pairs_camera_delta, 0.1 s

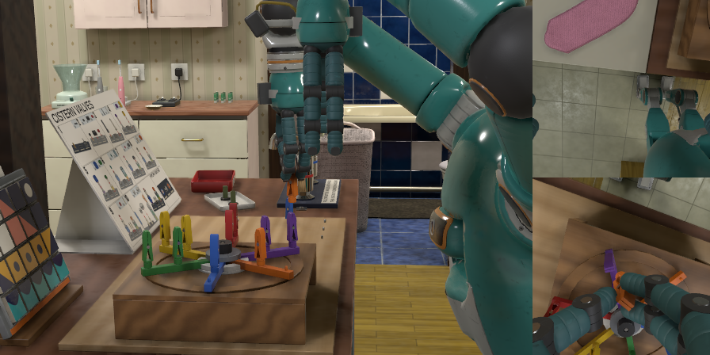R 38 -11 1274, 4 99 17, 26 15 -95, 1, tips 0 -11 145, 12 7 146, -12 7 146. L 62 -52 935, 2 98 21, 5 -21 98, 126, tips 0 75 145, 12 -74 147, -12 -74 147. Base. Camera 466, -2 -98 -20

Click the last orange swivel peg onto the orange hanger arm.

R: position x=-8 y=+27 z=-55 rotation rx=-0.7 ry=+3.2 rz=+0.7 grip=-1 thumb thumb_x=+0 thumb_y=+16 thumb_z=-8 index index_x=+0 index_y=-14 index_z=-6 middle middle_x=+0 middle_y=-13 middle_z=-6 | L: position x=+0 y=+0 z=+0 rotation rx=+0.1 ry=+0.0 rz=+0.0
